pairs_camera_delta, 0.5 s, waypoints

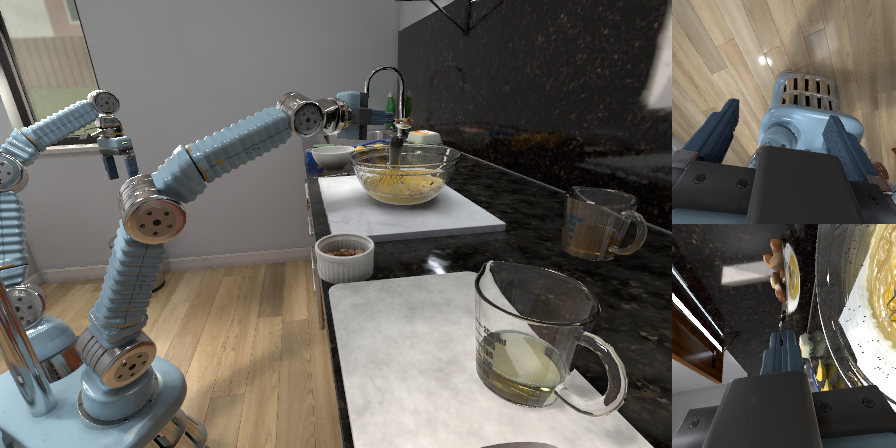R 114 -241 788, 83 -13 54, -1 97 26, 2. L -680 -152 1109, 4 93 37, 90 12 -42, 94. Camera 1179, -4 -93 -37

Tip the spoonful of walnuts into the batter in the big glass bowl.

R: position x=+29 y=-16 z=+22 rotation rx=+7.2 ry=-0.4 rz=+4.4 grip=+2 | L: position x=+0 y=+0 z=+0 rotation rx=+0.0 ry=+0.0 rz=+0.0
